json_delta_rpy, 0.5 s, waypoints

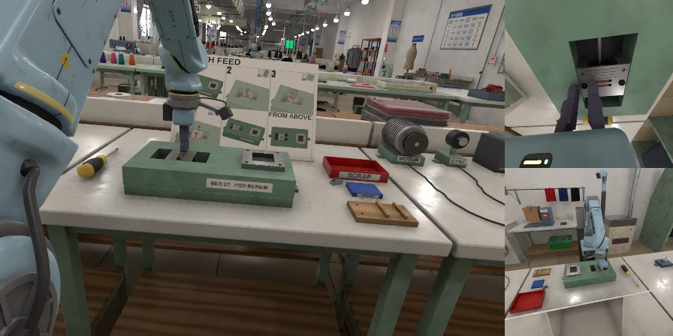R 611 -20 78, 1 0 -100, -99 -12 -1, 15. Base. Camera -56 -173 298, 93 -1 -36, 3 -100 8

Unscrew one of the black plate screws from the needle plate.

{"arm": {"position": {"x": 3.8, "y": 8.1, "z": 0.0}, "rotation": {"roll": 0.3, "pitch": 0.0, "yaw": -67.6}}, "base": {"forward": 0.0, "left": 0.3, "turn_left": 0.0}}
